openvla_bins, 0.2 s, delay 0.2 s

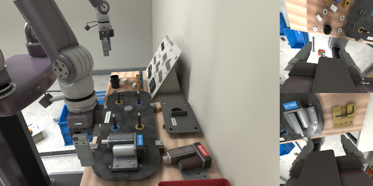R -125 136 489, 5 88 48, 3 48 -88, 94. L -179 -233 1048, 5 88 48, 2 48 -88, 94. Base. Camera 497, -5 -87 -48

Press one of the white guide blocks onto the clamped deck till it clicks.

128 128 128 128 128 128 255 134 126 132 128 134 132 146 128 128 128
